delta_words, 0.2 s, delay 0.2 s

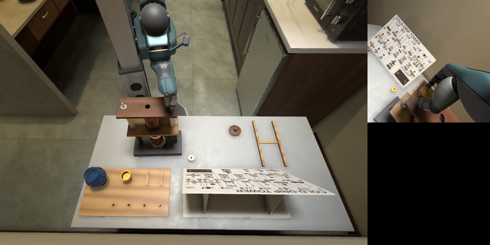R -45 461 366, 0 100 0, 16 0 -99, 17, tips 17 24 124, 15 69 125, 7 45 69. Base. Camera 787, 0 85 53, 100 1 0

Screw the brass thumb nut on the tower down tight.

R right 0 tipaway 0 close 10t481508500i518493500m500500500
